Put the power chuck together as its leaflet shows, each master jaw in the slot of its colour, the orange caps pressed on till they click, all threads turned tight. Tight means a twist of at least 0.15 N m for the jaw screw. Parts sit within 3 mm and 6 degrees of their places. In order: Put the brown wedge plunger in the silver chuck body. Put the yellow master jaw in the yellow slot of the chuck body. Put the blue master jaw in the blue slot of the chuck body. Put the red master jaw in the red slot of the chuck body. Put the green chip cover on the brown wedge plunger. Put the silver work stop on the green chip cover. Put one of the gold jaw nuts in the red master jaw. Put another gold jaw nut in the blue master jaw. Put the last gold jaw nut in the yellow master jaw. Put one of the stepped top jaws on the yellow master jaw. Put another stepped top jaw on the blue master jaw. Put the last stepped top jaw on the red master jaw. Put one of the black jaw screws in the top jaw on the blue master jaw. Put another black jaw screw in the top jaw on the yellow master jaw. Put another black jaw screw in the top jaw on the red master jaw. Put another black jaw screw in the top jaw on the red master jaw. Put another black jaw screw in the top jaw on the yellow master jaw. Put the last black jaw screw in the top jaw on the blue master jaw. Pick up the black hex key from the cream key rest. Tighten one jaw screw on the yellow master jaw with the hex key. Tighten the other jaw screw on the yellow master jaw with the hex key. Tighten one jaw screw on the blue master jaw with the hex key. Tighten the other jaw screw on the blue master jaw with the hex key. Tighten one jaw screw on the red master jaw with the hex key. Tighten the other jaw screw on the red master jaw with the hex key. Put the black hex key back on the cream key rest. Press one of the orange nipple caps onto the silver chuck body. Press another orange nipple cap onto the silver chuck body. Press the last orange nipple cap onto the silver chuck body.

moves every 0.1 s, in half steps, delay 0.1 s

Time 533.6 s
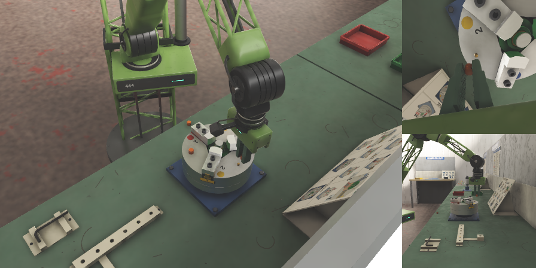C546 R531675396499600500448500585013e484558488

hold
hold
hold
hold
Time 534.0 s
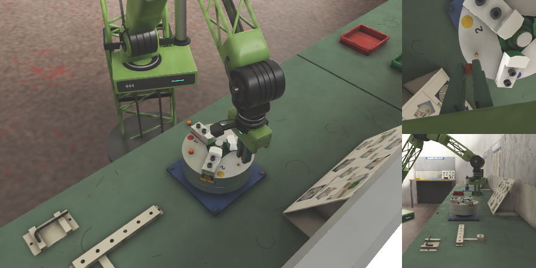C546 R530675396500600500448500585013e484558487

R495510505500504500500
R492520511500508500500
R490522513500508500500
R492520513500506500500
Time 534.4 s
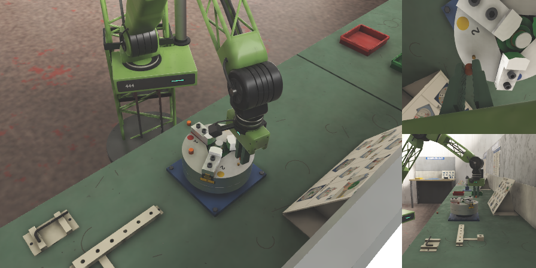C546 R529678397500600500451500587013e484558487

R495512507
R497506504500502500500
hold
hold
